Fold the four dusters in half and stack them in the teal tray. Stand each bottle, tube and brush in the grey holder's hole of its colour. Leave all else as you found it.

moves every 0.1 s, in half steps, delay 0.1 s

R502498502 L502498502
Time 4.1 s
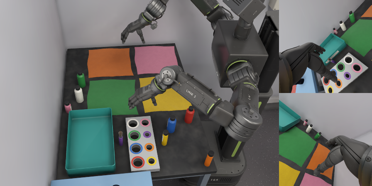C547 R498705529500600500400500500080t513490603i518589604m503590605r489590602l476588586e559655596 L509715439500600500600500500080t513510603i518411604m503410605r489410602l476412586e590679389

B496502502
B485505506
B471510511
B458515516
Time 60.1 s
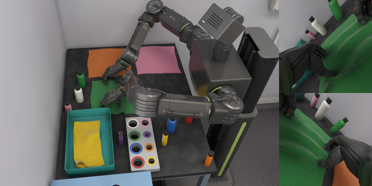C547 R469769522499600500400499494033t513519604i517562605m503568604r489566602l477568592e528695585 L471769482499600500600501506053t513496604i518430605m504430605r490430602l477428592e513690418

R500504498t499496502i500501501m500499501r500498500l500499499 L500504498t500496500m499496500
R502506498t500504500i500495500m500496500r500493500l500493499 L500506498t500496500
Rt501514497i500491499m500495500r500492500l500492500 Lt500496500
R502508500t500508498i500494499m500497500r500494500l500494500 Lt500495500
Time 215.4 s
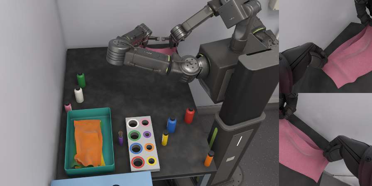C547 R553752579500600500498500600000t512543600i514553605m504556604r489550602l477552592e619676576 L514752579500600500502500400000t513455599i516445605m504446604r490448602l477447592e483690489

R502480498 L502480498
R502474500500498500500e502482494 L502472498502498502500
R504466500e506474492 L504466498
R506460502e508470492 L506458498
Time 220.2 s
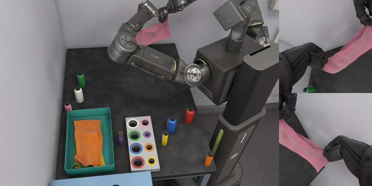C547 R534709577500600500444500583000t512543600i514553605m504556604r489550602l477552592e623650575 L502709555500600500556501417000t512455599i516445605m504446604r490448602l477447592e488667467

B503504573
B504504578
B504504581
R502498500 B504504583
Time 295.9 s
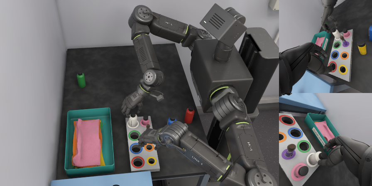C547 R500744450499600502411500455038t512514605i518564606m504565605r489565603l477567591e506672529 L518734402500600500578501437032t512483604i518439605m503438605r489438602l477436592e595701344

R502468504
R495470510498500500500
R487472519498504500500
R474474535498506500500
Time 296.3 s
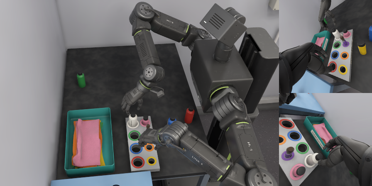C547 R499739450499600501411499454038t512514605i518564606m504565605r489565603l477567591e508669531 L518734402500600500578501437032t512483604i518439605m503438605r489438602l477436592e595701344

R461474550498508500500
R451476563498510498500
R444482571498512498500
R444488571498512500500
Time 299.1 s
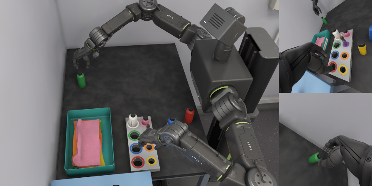C547 R433736517500600499400500501038t512514605i518564606m504565605r489565603l477567591e515681565 L518734403500600500578501437032t512483604i518439605m503438605r489438602l477436592e595701344

R488540507
R494544502
R498540502
R502534500
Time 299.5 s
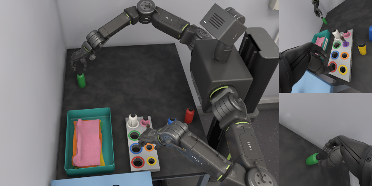C547 R429742519500600499400500503038t512514605i518564606m504565605r489565603l477567591e513684563 L518734403500600500578501437032t512483604i518439605m503438605r489438602l477436592e596701344

R502526502
R504518500
R502512500
R502506500
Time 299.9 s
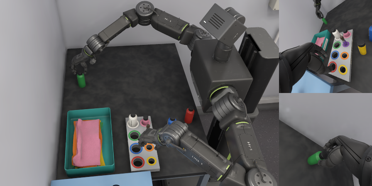C547 R429748519500600499400500503038t512514605i518564606m504565605r489565603l477567591e512687563 L518734403500600500578501437032t512483604i518439605m503438605r489438602l477436592e596701344

hold
hold
hold
Rt500507500i499494500m500495500r500494500l500494500
hold
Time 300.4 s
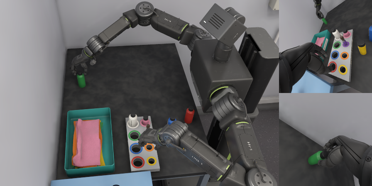C547 R429749519500600499400500503037t512514605i518564606m504565605r489565603l477567591e512687563 L518734403500600500578501437032t512483604i518439605m503438605r489438602l477436592e595701344

Rt500506500i500493500m500495500r500494500l500494500
Rt500505500i500493500m500495500r500494500l500494500
Rt500504500i500493500m500495500r500494500
Rt500504500i500493499m500495500r500494500l500495500
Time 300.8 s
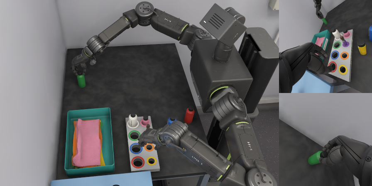C547 R429749519500600499400500503021t512522605i518555606m504558605r489557603l477558591e512687563 L518734403500600500578501437032t512483604i518439605m503438605r489438602l477436592e595701344

Rt500499500i500498499m500495500r500494500l500495500
Rm500495500r500494500
Rm500495500r500494499l500496500
Rt501509498i500496499m500500499r500497499l500496500
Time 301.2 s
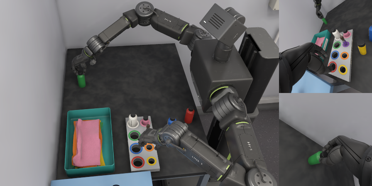C547 R429749519500600499400500503019t512521605i518552605m504552606r489549603l477553591e512687563 L518734403500600500578501437032t512483604i518439605m503438605r489438602l477436592e595701344

Rt501515497i500494499m500500499
hold
Rt501512497i499492498m500496499
Ri499491497m500495498
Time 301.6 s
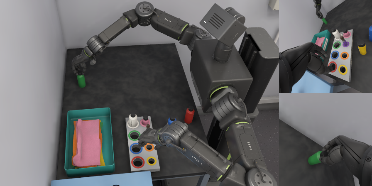C547 R429749519500600499400500503016t513525605i518553606m503554606r489547602l477549591e512687563 L518734403500600500578501437032t512483604i518439605m503438605r489438602l477436592e595701344

hold
Rt501512496
hold
Rt501513496
hold
hold
Rt501514496i500491497
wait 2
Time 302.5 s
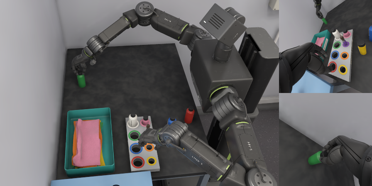C547 R429749519500600499400500503016t512524604i518552605m503554605r489547602l477549591e512687563 L518734403500600500578501437032t512483604i518439605m503438605r489438602l477436592e595701344

Rt502515496i499491497
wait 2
R502496502
R502494502
R502488502
R502482500
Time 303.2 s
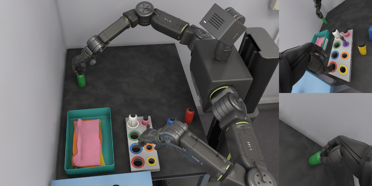C547 R429748519500600499400500503015t512524605i518552605m503554605r489547602l477549591e512687563 L518734403500600500578501437032t512483604i518439605m503438605r489438602l477436592e595701344

R504476500
R504472500
R504468498t502515495i499490496m500495498
R506466496e502482496
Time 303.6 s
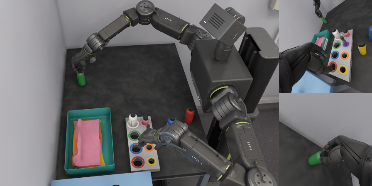C547 R430744519500600499400500503015t512524605i518552605m503554605r489547602l477549591e513686564 L518734403500600500578501437032t512483604i518439605m503438605r489438602l477436592e596701344

R509464490500498500500e504478496
R515464485500496500500
R521462473500494500500
R530460464500492500500
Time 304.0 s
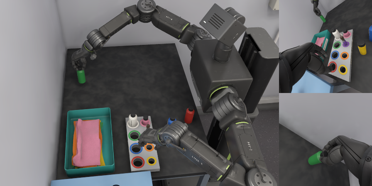C547 R431738517500600499400500501015t512525604i518552605m503554605r489547602l477549591e513682563 L518734403500600500578501437032t512483604i518439605m503438605r489438602l477436592e595701344

R537460452500490500500
R543462442500488500500
R545468436500486500500
R547474436500486500500
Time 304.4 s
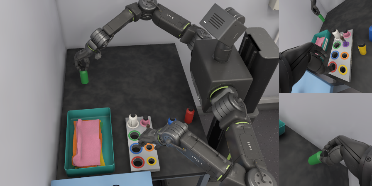C547 R437732508499600500400499495015t512525604i518552605m503554605r489547602l477549591e514678563 L518734403500600500578500437032t512483604i518439605m503438605r489438602l477436592e595701344

R545482440500486500500
R543488442500488500500
R543490442500488500500
R543492442500490498500
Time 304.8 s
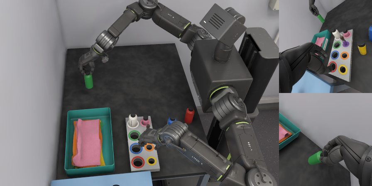C547 R445729497499600500401499487015t512525604i518552605m503554605r489547602l477549591e514676561 L518734403500600500578500437032t512483604i518439605m503438605r489438602l477436592e595701344

R545492442500490498500e495484478
R545494444498488500500e495484476
R545494442498488500500
R545494442500488500500
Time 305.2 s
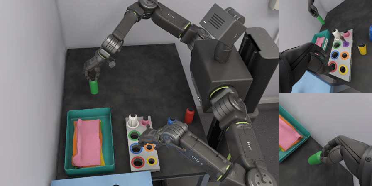C547 R452728486499600500402499481015t512525604i518552605m503554605r489547602l477549591e513673557 L518734403500600500578500437032t512483604i518439605m503438605r489438602l477436592e595701344

R545494442500490500500
R547494440500490500500t501515496i499489497m501495498
R547494440500488500500
R547494440500488498500
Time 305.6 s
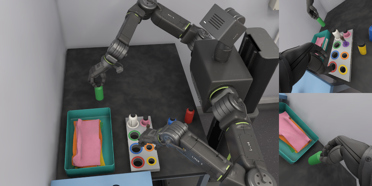C547 R460727476499600500403499475015t512524604i517552605m503554605r489547602l477549591e512671552 L518734403500600500578501437032t512483604i518439605m503438605r489438602l477436592e595701344

R547496440498488498500
R545496440498490500500
R545498440498490500500
R545498442500490500500
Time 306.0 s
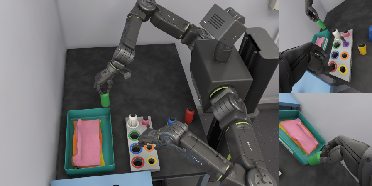C547 R468727465500600500405500468016t512524605i517552606m503554605r489547602l477549591e511669546 L518734402500600500578501437032t512483604i518439605m503438605r489438602l477436592e595701344

R547498442500490500500
R545496442500490500500e496488454
R545498440500490500500e497488450
R543500438498490500500
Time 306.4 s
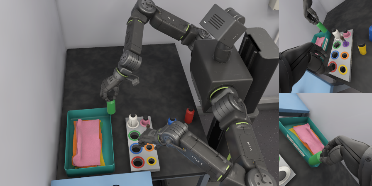C547 R476727454500600500407500462016t512524605i517552606m503554605r489547602l477549591e509668538 L518734402500600500578500437032t512483604i518439605m503438605r489438602l477436592e595701344

R541504436498490500500
R541506436498492500500
R541510438500492500500
R545512444500492500500
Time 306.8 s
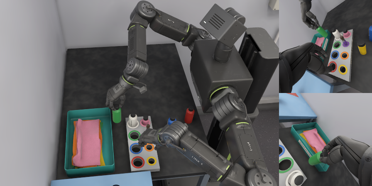C547 R483728442500600500410500457016t512524605i517552606m503554605r489547602l477549591e509667529 L518734402500600500578500437032t512483604i518439605m503438605r489438602l477436592e595701344

R546514456500492500500
R548516468498492500500
R547518478498492500500
R547520484
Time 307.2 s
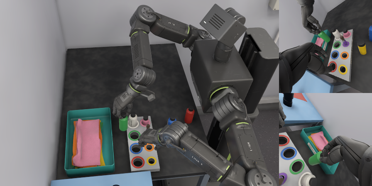C547 R491731435500600500412500453016t512524605i517552606m503554605r489547602l477549591e509667520 L518734402500600500578501437032t512483604i518439605m503438605r489438602l477436592e595701344

R545520490500494500500
R540518496
R532518500
R528516503
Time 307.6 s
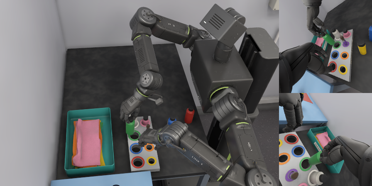C547 R498734432500600500413500450016t512524605i517552606m503554605r489547602l477549591e509668517 L518734402500600500578501437032t512483604i518439605m503438605r489438602l477436592e595701344

R520514505
R516512505
R512510505
hold
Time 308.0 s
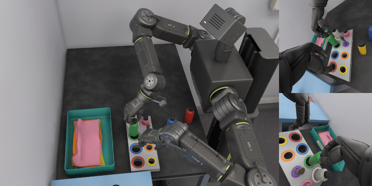C547 R501737433500600500413500450016t512524605i517552606m503554605r489547602l477549591e508669516 L518734402500600500578501437032t512483604i518439605m503438605r489438602l477436592e595701344

hold
hold
R502500502
R502502502498500498500
R502504502496500498500i500489495
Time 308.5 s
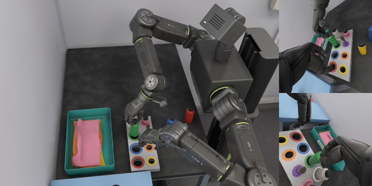C547 R502738433500600500413500450016t512524605i517552606m503554605r489547602l477549591e508669516 L518734402500600500578501437032t512483604i518439605m503438605r489438602l477436592e595701344

R502506502496500498500
R502508502496500498500
R502510502
R502512502
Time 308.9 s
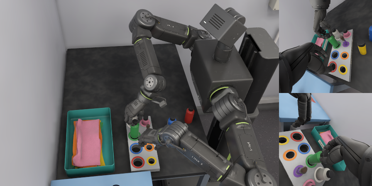C547 R502739433502600498413500450015t512524605i518551605m503553605r489547602l477549591e508670517 L518734402500600500578501437032t512483604i518439605m503438605r489438602l477436592e595701344

R502512502
R502512500
R502512500
R502498502
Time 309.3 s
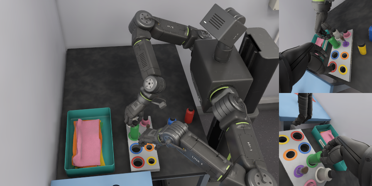C547 R502741433502600497413500450015t511524605i518551604m503553605r489547602l477549591e507672517 L518734403499600500578501437032t512483604i518439605m503438605r489438602l477436592e595701344

R502496502t504516495i499490497m500496499
hold
hold
hold
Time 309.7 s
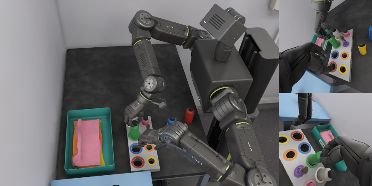C547 R502741433502600497413500450015t512524605i517551605m503554605r489547602l477549591e507672517 L518735402500600500578501437032t512483604i518439605m503438605r489438602l477436592e595701344

hold
R502498502
R502496500
R502494500504500502500
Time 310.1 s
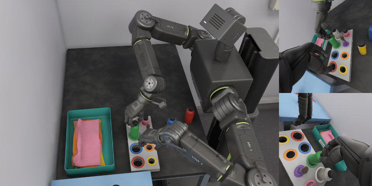C547 R502741433502600497413500450015t512524605i517552605m503554605r489547602l477549591e507671517 L518734402500600500578501437032t512483604i518439605m503438605r489438602l477436592e595701344

R502492500506500502500
R502494500506500502500
Rt501515496i500488496
R502498502
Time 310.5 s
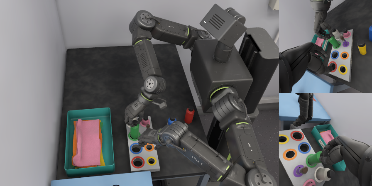C547 R502740432501600500413501450015t513524605i517552605m503554605r489547602l477549591e508671515 L518734402500600500578501437032t512483604i518439605m503438605r489438602l477436592e595701344

hold
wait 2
R502498504
hold
hold
